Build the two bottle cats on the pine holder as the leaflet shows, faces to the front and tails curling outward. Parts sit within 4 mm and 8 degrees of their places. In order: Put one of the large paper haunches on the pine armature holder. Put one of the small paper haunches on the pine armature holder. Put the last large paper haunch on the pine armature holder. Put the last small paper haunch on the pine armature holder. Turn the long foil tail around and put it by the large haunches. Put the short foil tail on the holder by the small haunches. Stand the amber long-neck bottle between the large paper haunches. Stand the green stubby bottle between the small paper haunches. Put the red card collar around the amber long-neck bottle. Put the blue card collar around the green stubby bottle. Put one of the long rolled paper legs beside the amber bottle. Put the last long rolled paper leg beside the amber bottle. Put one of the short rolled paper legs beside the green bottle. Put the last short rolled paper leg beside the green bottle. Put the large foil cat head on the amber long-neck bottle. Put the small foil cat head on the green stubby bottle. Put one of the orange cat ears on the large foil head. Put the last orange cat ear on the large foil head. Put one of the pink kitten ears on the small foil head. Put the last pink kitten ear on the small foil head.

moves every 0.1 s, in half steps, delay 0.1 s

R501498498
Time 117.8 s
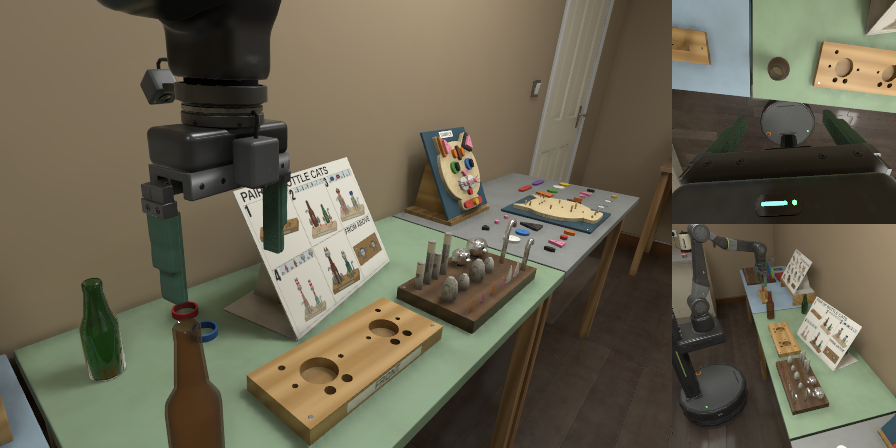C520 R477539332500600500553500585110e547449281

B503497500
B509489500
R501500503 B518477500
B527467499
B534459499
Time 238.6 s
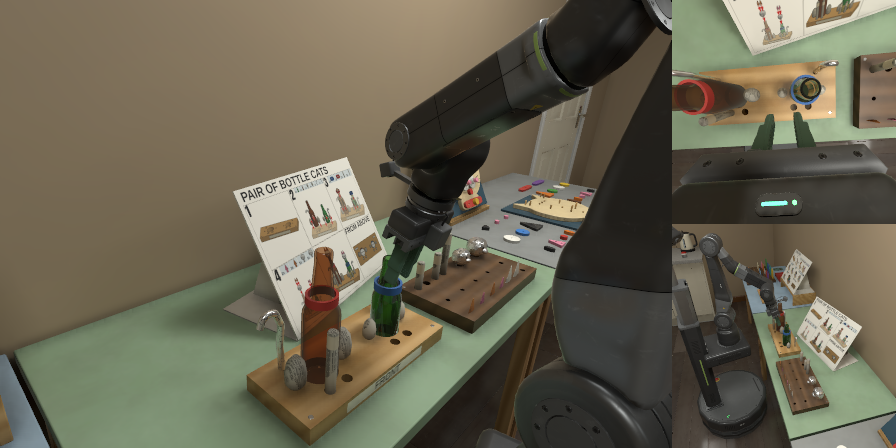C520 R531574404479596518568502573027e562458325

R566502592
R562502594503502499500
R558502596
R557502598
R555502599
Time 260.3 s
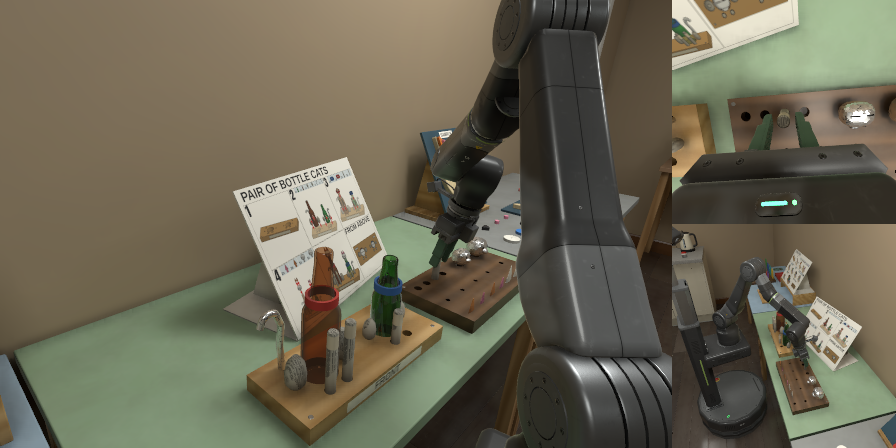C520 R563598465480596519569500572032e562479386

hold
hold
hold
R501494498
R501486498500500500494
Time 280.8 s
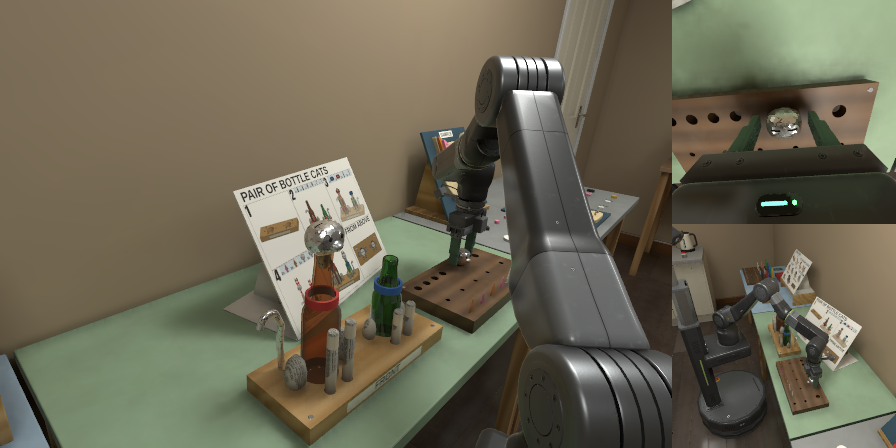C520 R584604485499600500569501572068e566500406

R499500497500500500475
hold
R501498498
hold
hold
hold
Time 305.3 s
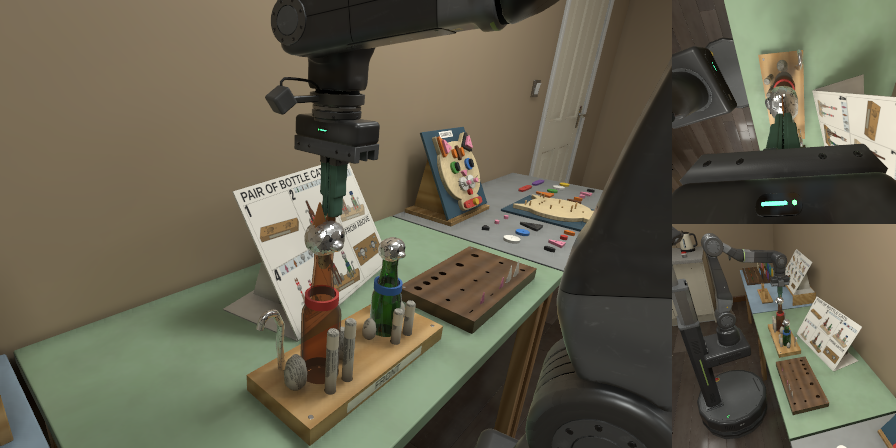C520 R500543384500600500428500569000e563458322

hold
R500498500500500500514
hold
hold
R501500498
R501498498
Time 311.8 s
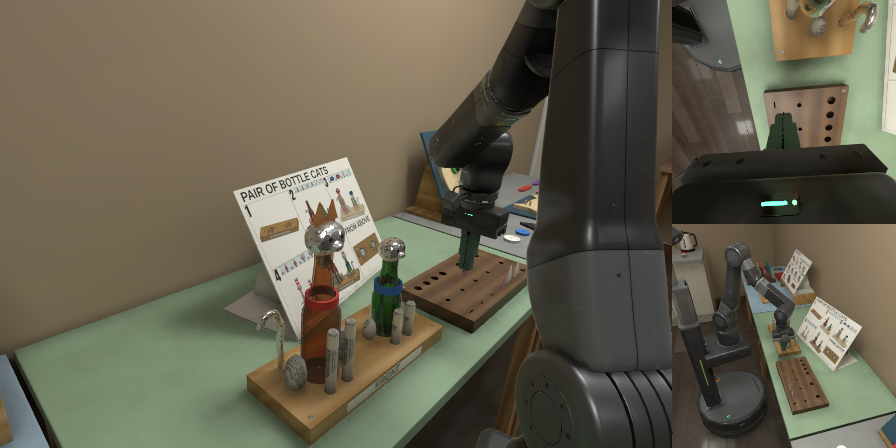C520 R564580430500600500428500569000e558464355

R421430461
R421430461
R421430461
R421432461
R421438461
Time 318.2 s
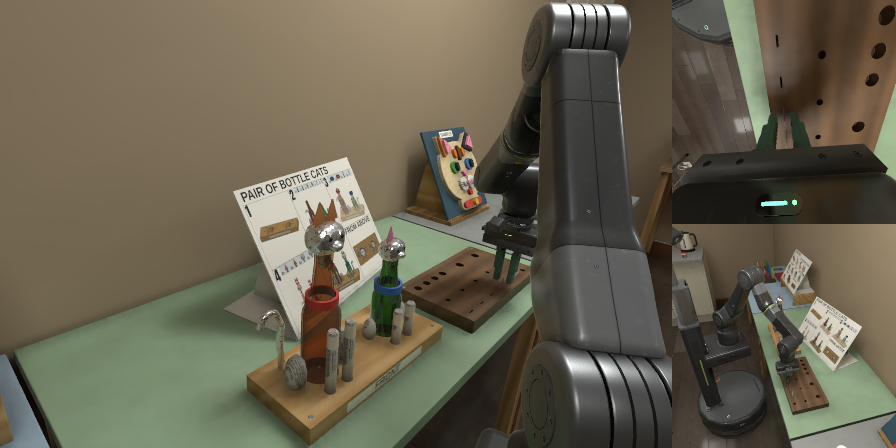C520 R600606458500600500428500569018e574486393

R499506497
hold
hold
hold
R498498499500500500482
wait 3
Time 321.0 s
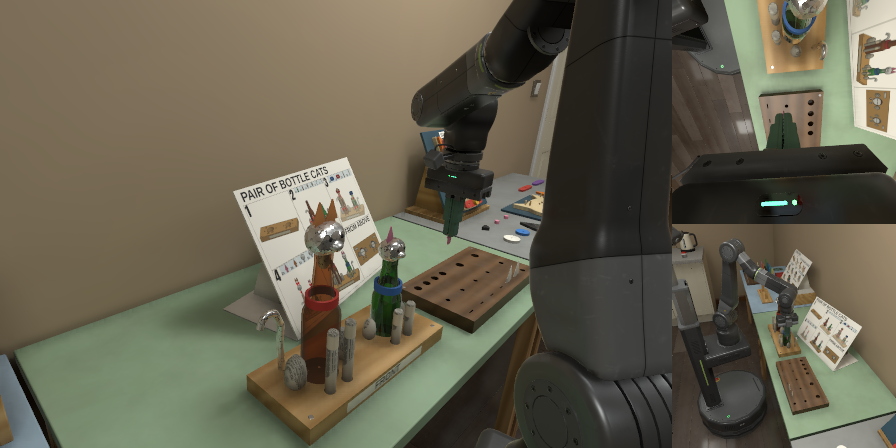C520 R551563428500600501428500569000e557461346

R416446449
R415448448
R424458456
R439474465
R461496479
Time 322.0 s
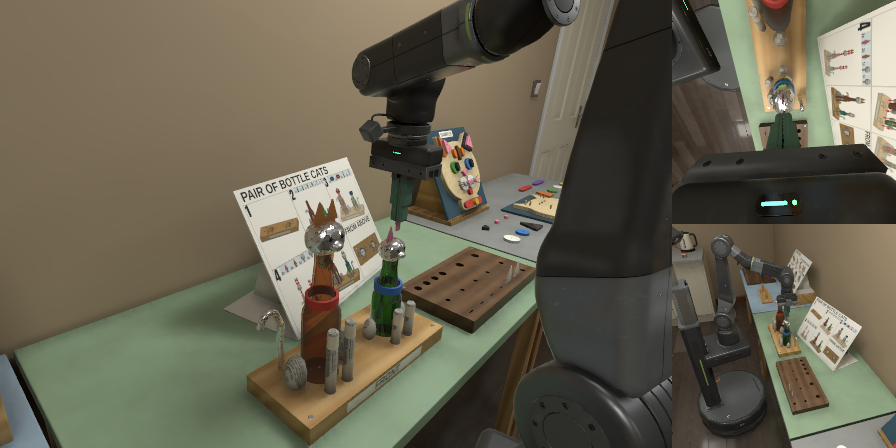C520 R529555415500600500428500569000e557459335

R501504498
hold
hold
hold
R498504499500502500500
R498508499
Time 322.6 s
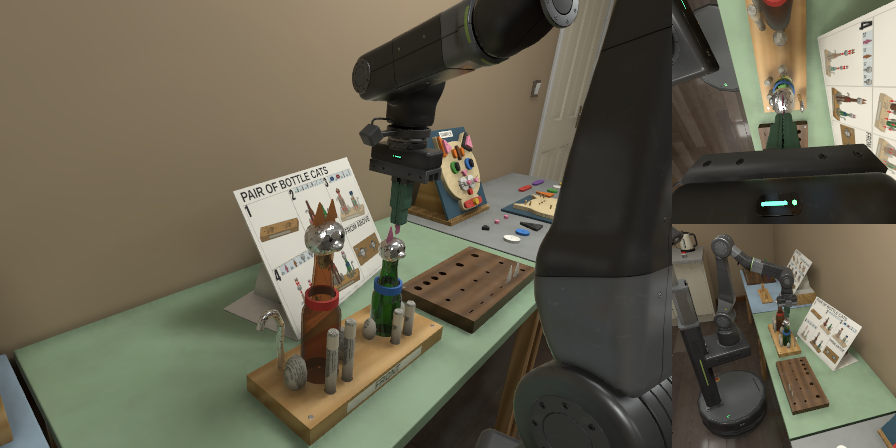C520 R529556415500600500428500569000e556459335

R499510497
R501508498
R501510498
R500514500
R500514500
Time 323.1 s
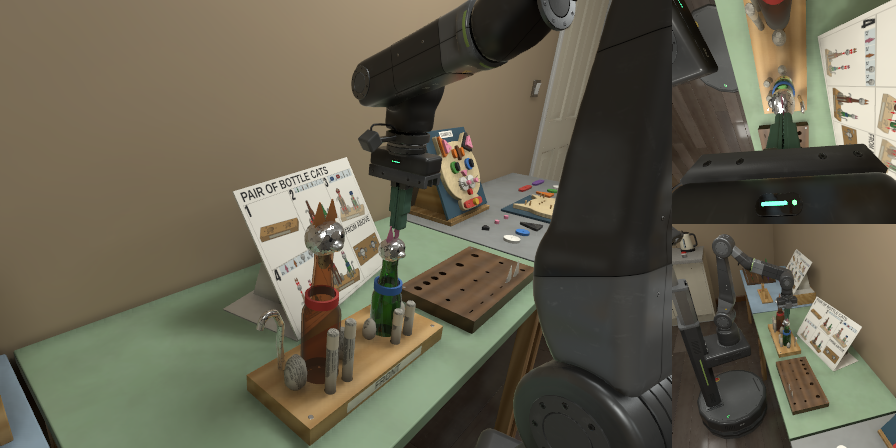C520 R529559415500600500428500570000e556460336

R500510500
R499504497502500501500
hold
hold
R501500498
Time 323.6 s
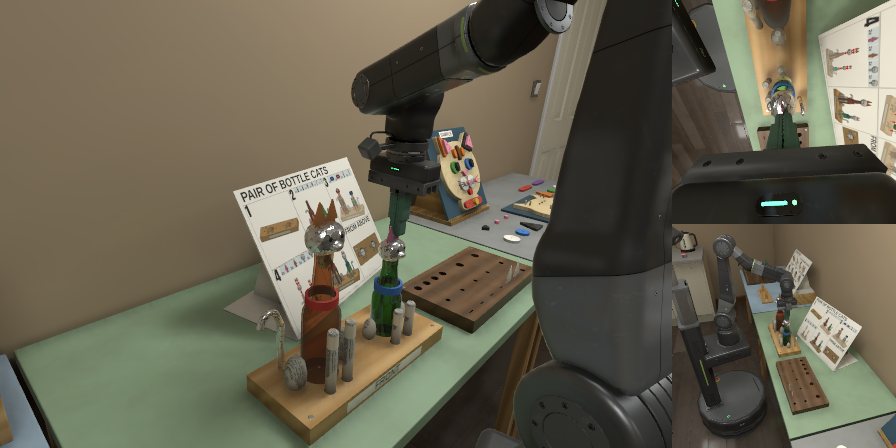C520 R529561415499600501428499570000e555460336

hold
hold
R500500500500500500514
hold
hold
R499498497
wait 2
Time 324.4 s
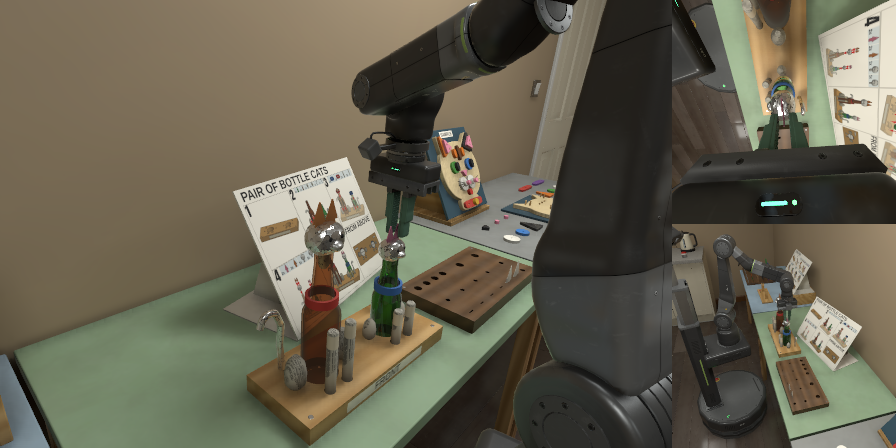C520 R529561415499600500428499570014e555460336

R501496498
R501488498
R500476500
R500464500
R508448491
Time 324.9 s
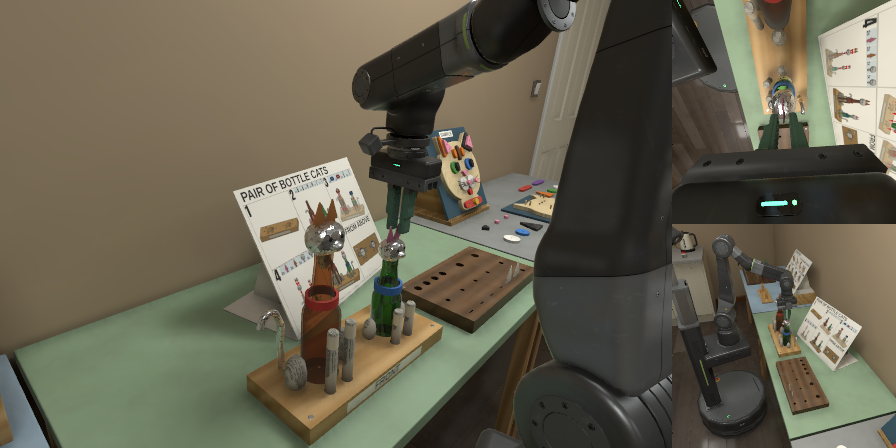C520 R529556415499600501428499570014e556459335

R525428475
R541416459500500500540
R550416449500500500540
R550428449500500500540
R544440454498500499540
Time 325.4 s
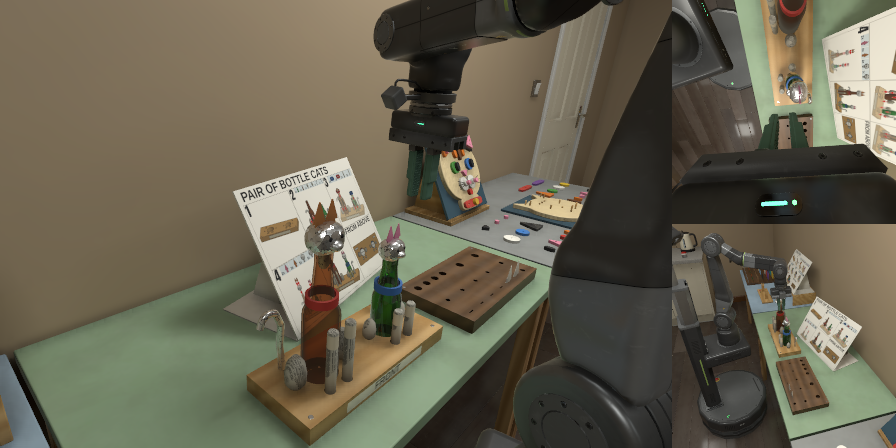C520 R538538406499600501428499569024e566458318

R530458469498500499540
R513480487498500499540
R504496498498500499540
R500502500500500500540
R500502500500500500539
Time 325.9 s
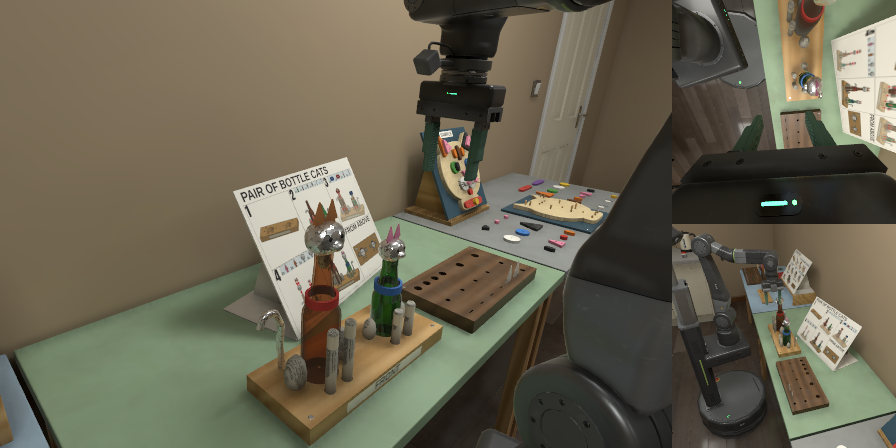C520 R543531401499600500428499569082e568459313

R498500499
hold
hold
hold
hold
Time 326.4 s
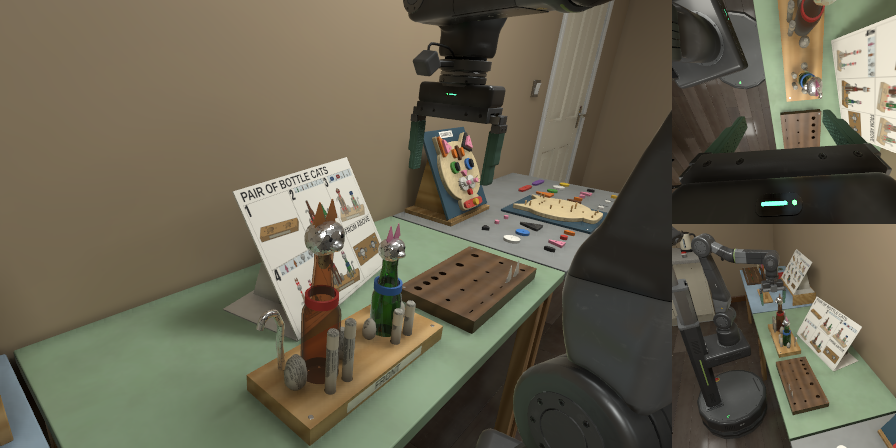C520 R543531401499600500428499570110e568459313

hold
hold
R500500500
hold
hold
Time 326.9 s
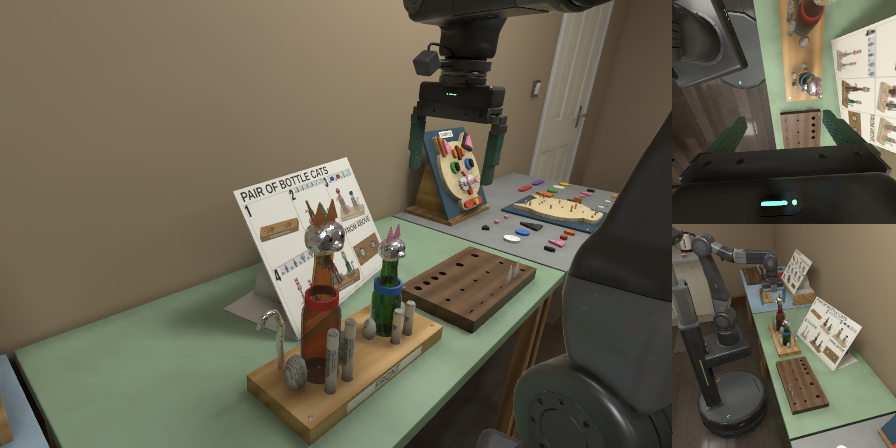C520 R543531401499600500428499570110e568459313

R500500500
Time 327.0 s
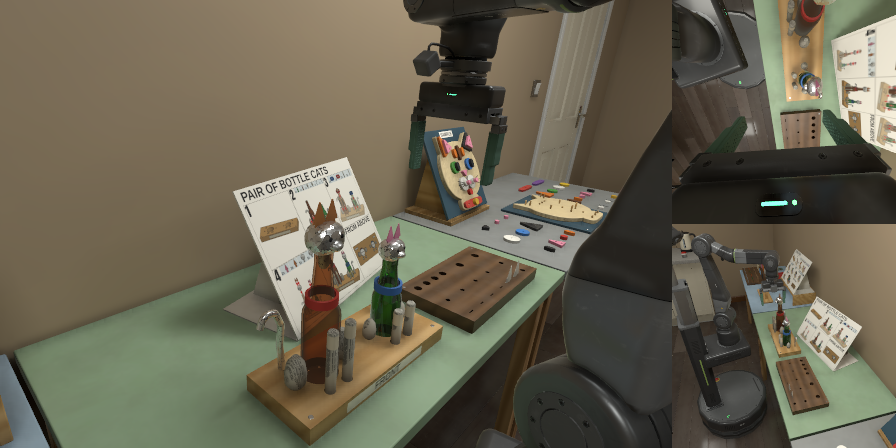C520 R543531401499600500428499570110e568459313

hold
hold
hold
hold
hold
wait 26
done
